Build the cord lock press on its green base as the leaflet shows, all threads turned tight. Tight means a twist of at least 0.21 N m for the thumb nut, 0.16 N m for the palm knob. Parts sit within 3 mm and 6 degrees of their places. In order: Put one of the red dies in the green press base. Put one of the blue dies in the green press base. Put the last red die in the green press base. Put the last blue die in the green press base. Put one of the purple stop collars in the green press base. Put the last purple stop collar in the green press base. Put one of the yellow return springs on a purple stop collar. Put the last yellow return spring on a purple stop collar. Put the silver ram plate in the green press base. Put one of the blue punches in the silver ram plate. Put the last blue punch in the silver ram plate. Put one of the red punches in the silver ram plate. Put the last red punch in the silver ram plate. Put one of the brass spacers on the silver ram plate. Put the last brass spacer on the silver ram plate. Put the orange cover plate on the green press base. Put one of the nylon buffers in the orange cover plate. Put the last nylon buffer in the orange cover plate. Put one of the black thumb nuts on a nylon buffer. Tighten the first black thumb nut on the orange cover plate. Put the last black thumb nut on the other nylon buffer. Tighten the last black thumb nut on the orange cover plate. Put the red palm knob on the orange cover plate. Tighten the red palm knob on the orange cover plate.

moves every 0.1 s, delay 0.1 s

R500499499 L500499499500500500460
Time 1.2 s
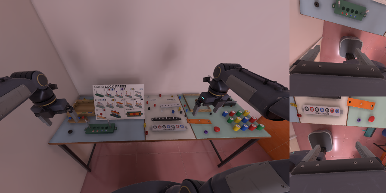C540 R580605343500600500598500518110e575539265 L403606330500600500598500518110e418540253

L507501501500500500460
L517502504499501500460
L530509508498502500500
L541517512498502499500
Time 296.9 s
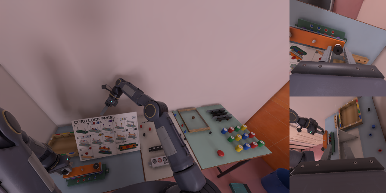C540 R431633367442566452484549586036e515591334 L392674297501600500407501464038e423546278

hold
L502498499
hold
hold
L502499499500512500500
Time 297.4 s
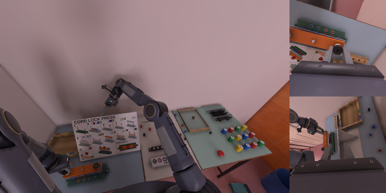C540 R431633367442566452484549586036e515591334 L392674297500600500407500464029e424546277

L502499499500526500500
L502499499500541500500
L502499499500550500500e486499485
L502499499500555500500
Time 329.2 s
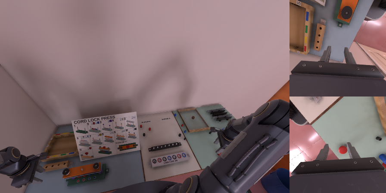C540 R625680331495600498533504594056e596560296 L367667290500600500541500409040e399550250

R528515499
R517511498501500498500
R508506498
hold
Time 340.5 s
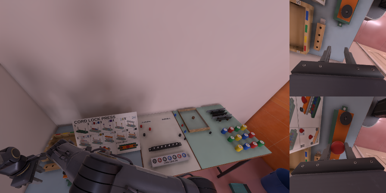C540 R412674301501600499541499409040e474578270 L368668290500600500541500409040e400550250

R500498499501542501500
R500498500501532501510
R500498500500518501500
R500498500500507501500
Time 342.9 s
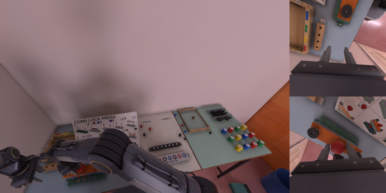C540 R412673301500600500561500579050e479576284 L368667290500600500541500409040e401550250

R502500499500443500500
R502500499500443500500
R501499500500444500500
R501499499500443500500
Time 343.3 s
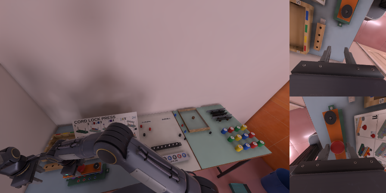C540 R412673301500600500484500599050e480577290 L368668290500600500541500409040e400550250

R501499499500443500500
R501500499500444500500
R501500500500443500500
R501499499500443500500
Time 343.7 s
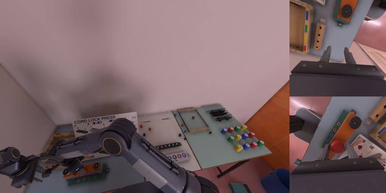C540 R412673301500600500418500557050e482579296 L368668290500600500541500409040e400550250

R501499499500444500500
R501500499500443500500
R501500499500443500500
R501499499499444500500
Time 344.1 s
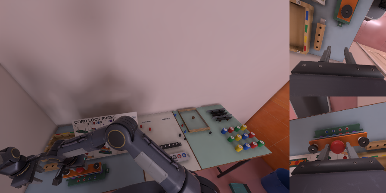C540 R412673301500600500402500480050e483582302 L368668290500600500541500409040e400550250

R502499499499443500500
R502499500500445500500
R501499499500454501500
R501499499500465500500
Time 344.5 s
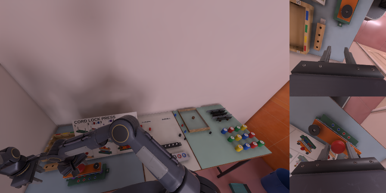C540 R412673301500600500445500416050e485585306 L368668290500600500541500409040e400550250

R501500499500480500500
R501500499500493500500
hold
R502499499500500500460
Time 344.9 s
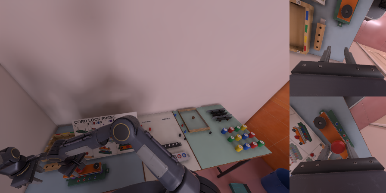C540 R412673301500600500468500405050e485586308 L368668290500600500541500409040e400550250

R502499500500500500460
R501499500500501500460
R501499500
hold
R502499500500500500460
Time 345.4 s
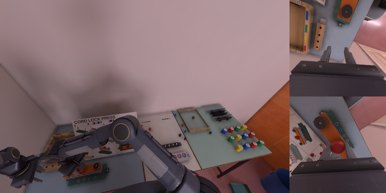C540 R412673301500600500467500406041e485586308 L368668290500600500541500409040e400550250

R502499499500500501490
R502499499500500500490
R501499499500500500490
hold
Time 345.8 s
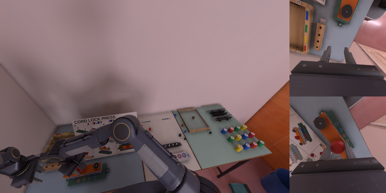C540 R412673301500600500467500406040e485586308 L368668290500600500541500409040e400550250

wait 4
R501499500501512500500
R501499499501526500500
R501499499500541500500
R502499499500550500500
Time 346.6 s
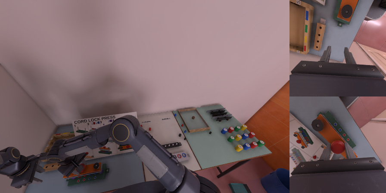C540 R412673301500600500451500413040e485585307 L368668290500600500541500409040e400550250

R501499500501555500500
R501499500501556501500
R501499500501557501500
R501499500500558501500
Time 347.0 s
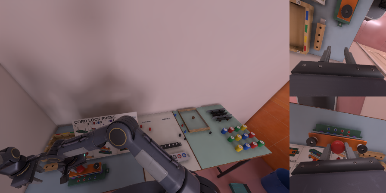C540 R412673301500600500405500468040e484582303 L368668290500600500541500409040e400550250

R501499500500558501500
R501499500501557500500
R501499500501557500500
R501499500501556500500
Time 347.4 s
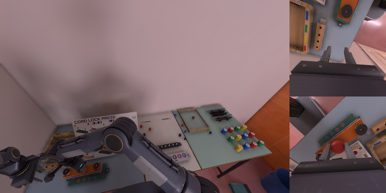C540 R412673301500600500412501548040e482579298 L368668290500600500541500409040e400550250

R501499500501557500500
R501498500501558500500
R501498500501558500500
R501498500501556500500
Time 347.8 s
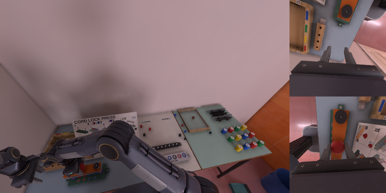C540 R412674301500600499474501597040e481577292 L368668290500600500541500409040e400550250

R501498500501556500500
R501498500501556500500
R501499500501557500500
R501498500501557499500
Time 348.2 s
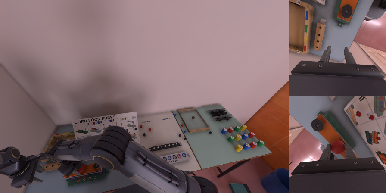C540 R412674301500600499551501586041e479576286 L368668290500600500541500409040e400550250

R502498500501557499500
R502498500501557500500
R502498500501556499500
R501498500501557499500
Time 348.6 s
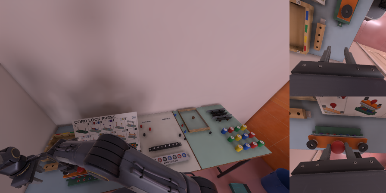C540 R412674301500600499598501522040e477576280 L368668290500600500541500409040e400550250

R501498500501557499500
R501498500501557499500
R501498499501556499500
R501498499501557500500
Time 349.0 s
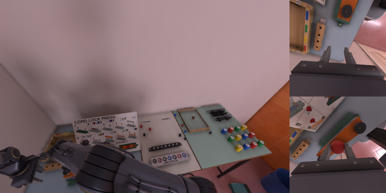C540 R412674301500600499583500445040e475577274 L368668290500600500541500409040e400550250

R501498499501557500500
R502498499500554500500e495507483
R502498500500547500500
R501498499500537500510
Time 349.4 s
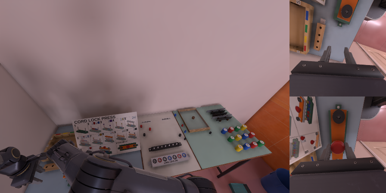C540 R412674301500600500519500402040e474579267 L368668290500600500541500409040e401550250

R501498500500520500509
R501498499501507500500
hold
hold
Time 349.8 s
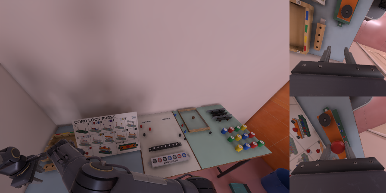C540 R412673301500600500485500401044e473580264 L368668290500600500541500409040e401550250

hold
R501500500500498500500
R501500500500487500500
R502499499500474500500
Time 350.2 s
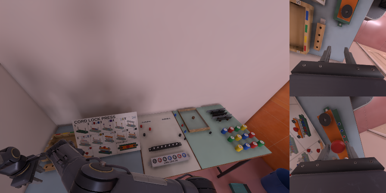C540 R412673301500600500487500401049e473580264 L368668290500600500541500409040e400550250

R502499499500460500500
R501499499499450500500
R501499500499445500500
R501499499500443500500
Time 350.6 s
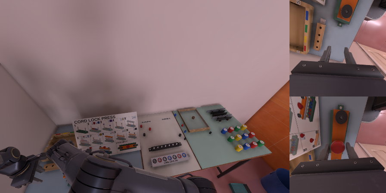C540 R412673301500600500545500411049e474578268 L368668290500600500541500409040e400550250

R502499499500442500500
R501499499500443500500
R501499500500444500500
R501499499500443500500
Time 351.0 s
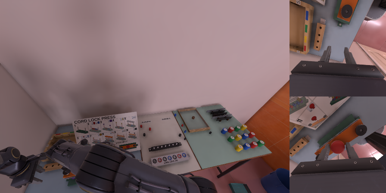C540 R412673301500600500596500472049e476577274 L368668290500600500541500409040e400550250

R502499499499444500500
R502500499499443500500
R501500500500444500500
R501499499500443500500
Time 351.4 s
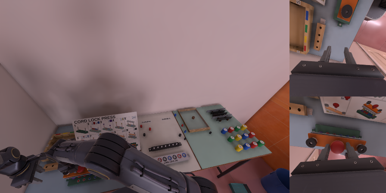C540 R412673301500600500587500550049e478576281 L368668290500600500541500409040e400550250

R501499499500444500500
R501499499500444500500
R501499499500442500500
R501499500499442500500
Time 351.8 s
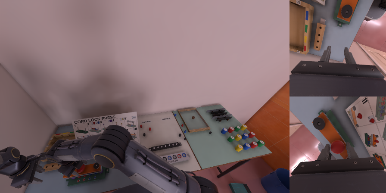C540 R412673301500600500525500597049e479576288 L368668290500600500541500409040e400550250

R502499500499443500500
R501500499500443500500
R501499499500443500500
R501499499500444500500
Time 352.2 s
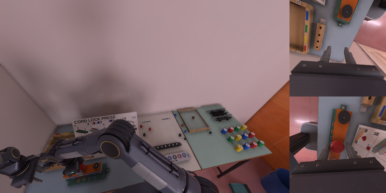C540 R412673301500600500446500584049e481578294 L368668290500600500541500409040e400550250

R502499500500444500500
R502500499500444500500
R501500499499443500500
R501500499499443500500
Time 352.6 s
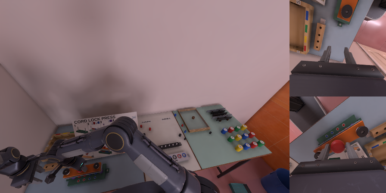C540 R412673301500600500402500519049e483580300 L368668290500600500541500409040e400550250

R501499499500444501500
R501499499500444501500
R501499499500443500500
R501500499500445500500
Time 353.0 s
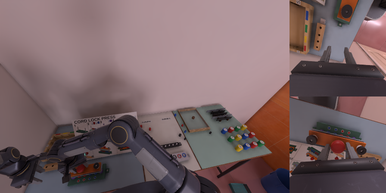C540 R412673301500600500418500443049e484583305 L368668290500600500541500409040e400550250

R501500499500453500500
R502499500500465500460
R501499500500480500460
R501500499500493500460
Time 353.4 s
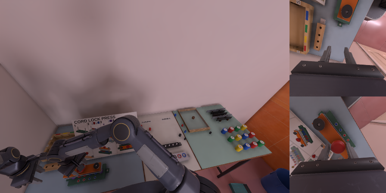C540 R412673301500600500465500406049e485586308 L368668290500600500541500409040e400550250

hold
R501500499500500501460
R502500500500500501490
R502500500500500500490
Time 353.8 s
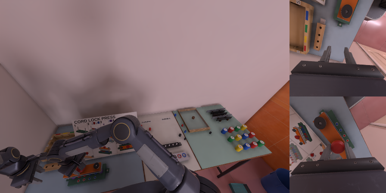C540 R412673301500600500468500405040e485586308 L368668290500600500541500409040e400550250

R502500500500500500490
hold
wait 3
R501500499500513500500
R501500499500527500500
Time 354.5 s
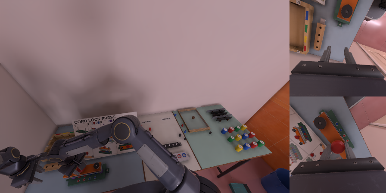C540 R412673301500600500467500406040e485586309 L368668290500600500541500409040e401550250

R501500499500541500500
R501500500500550500500
R501500500500557500500
R501500500501558500500
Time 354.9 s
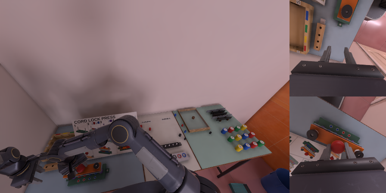C540 R412673301500600500419500442040e484584306 L368668290500600500541500409040e400550250

R501500499501557500500
R501500499501558500500
R501500500501557500500
R501500500501556500500
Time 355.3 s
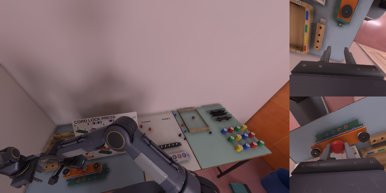C540 R412673301500600500402500519040e483581301 L368668290500600500541500409040e400550250

R501500500501557500500
R501499500501557500500
R501499500501558500500
R501499500501558500500
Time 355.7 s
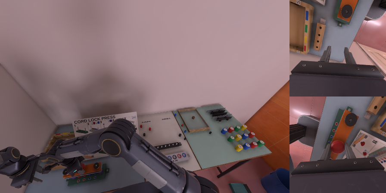C540 R412673301500600500446501584040e481579296 L368668290500600500541500409040e400550250

R501499500501557500500
R501499500501557500500
R501499500501557500500
R501499500501558500500
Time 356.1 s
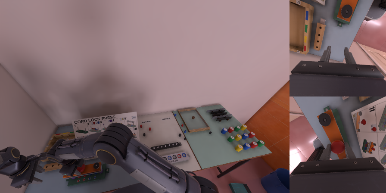C540 R412674301500600499523501597040e480577290 L368668290500600500541500409040e400550250

R501499500501557499500
R501499500501556499500
R501499500501556499500
R501499500501557500500e493502480
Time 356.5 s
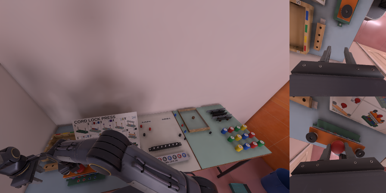C540 R412674301500600499587500550040e478576284 L368668290500600500541500409040e400550250

R501499500501556500500
R501499500501558500500
R501499500501556500500
R502499500501556500500
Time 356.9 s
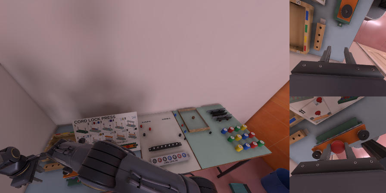C540 R412674301500600499596500472040e476576276 L368667290500600500541500409040e401550250

R502499500501557500500
R501499500501557500500
R501499499500556500500
R501499499500554500500
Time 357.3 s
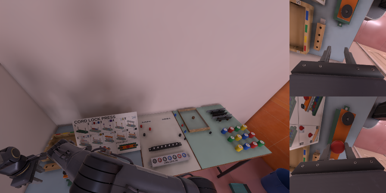C540 R412674301500600500546500411040e474578270 L368667290500600500541500409040e401550250

R501499499501547500500
R501498499501536500510
R501498499500520500500
hold
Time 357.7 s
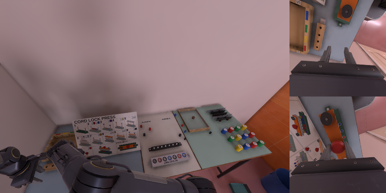C540 R412674301500600500487500401040e473580265 L368668290500600500541500409040e401550250

hold
hold
hold
R502500499500498500500
R502500499500488500500
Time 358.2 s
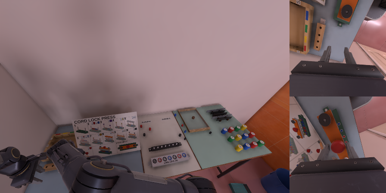C540 R412673301500600500485500401050e473580265 L368668290500600500541500409040e400550250

R501500500500475500500
R501499500500460500500
R501499500500450500500
R501499499500445500500
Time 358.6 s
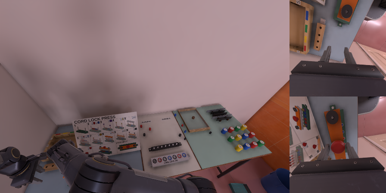C540 R412674301500600500518500402050e474579268 L368668290500600500541500409040e401550250

R501499499500443500500e503497511
R502499499500442500500
R502499499500444500500
R501499500500443500500
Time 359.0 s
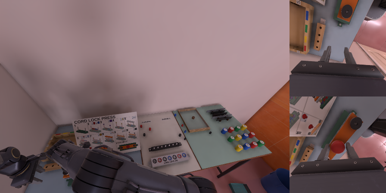C540 R412674301500600500583500444050e475577272 L368668290500600500541500409040e400550250

R501499500499444500500
R501499499499443500500
R502500499500443500500
R501500499500443500500
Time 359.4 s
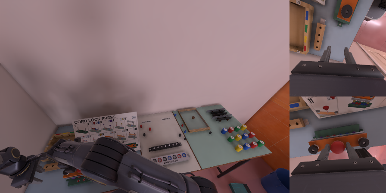C540 R412674301500600500598500521050e477576279 L368668290500600500541500409040e400550250

R501499499500442500500
R501499500499443500500
R502499499499444500500
R501499500500444500500
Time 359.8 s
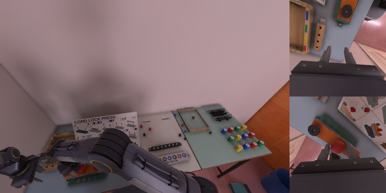C540 R412674301501600500552500585050e479576286 L368668290500600500541500409040e400550250

R501499499500444501500
R501500499500444501500
R502499499500444500500
R502499499500444500500
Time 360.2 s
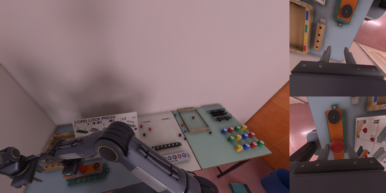C540 R412674301500600500474500597050e481577292 L368668290500600500541500409040e400550250

R501499499500443500500
R501500499500443500500
R501500499500443500500
R501500499500443500500
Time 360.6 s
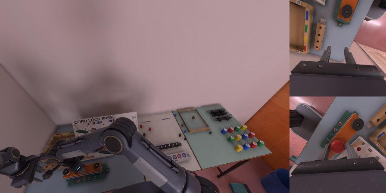C540 R412674301500600500413500549050e482579298 L368668290500600500541500409040e400550250

R501499500500443500500
R501499499500442500500
R501499499499442500500
R501500499499444500500
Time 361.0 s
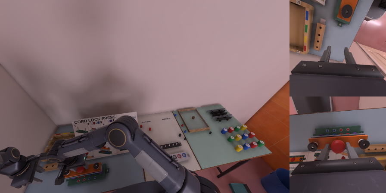C540 R412674301500600500405500470050e484583303 L368668290500600500541500409040e400550250

R501499500500445500500
R501499500500453501500
R502499499500464501460
R502500499500480500460
